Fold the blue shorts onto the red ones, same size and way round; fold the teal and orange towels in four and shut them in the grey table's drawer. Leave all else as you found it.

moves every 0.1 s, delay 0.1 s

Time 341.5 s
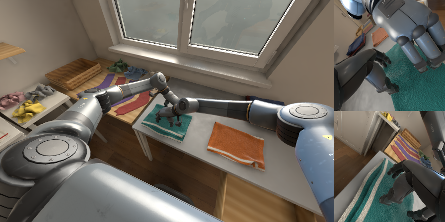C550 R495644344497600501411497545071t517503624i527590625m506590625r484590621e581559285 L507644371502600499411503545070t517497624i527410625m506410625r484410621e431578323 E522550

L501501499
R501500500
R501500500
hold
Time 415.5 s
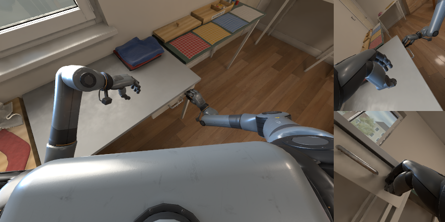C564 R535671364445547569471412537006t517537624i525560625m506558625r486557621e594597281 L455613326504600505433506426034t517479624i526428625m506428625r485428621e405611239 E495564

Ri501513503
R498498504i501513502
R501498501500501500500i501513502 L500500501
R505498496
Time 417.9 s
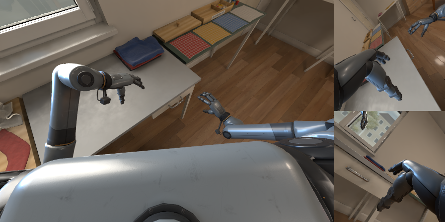C564 R555657337451560563463420547096t516488622i529604624m506607624r482607621e619571266 L456611324504600505433506426096t517513622i529394623m506393625r482393621e404611240 E495564

R506483491497500498500 L500499500
R504486494
R503490496499500499500 L501499500
R502496498
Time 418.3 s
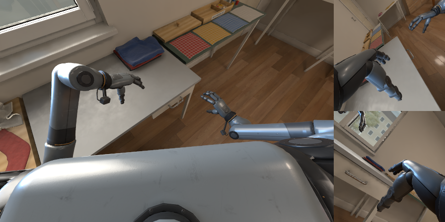C564 R558649334453564561461423550096t516487622i529605624m506607624r482607621e623561263 L456610324504600505433506426096t517513622i529394623m506393625r482393621e404611240 E495564

hold
R500500500
hold
hold
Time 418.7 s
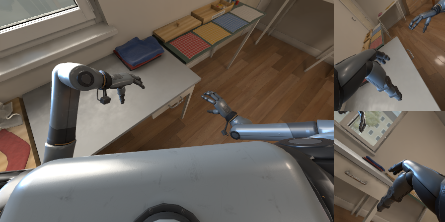C564 R558648333453564561460423551096t516487622i529605624m506607624r482607621e623560262 L456610324504600505433506426096t517513622i529394623m506393625r482393621e404611240 E495564

hold
hold
hold
hold
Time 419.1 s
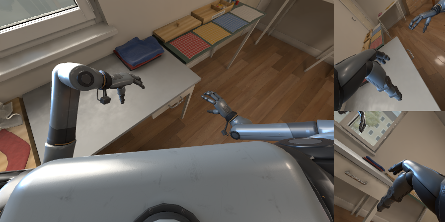C564 R558648333453564561461423551096t516487622i529605624m506607624r482607621e623560262 L456610324504600505433506426096t517513622i529394623m506393625r482393621e404611240 E495564

hold
hold
hold
hold
hold
hold
hold
L499500500
done
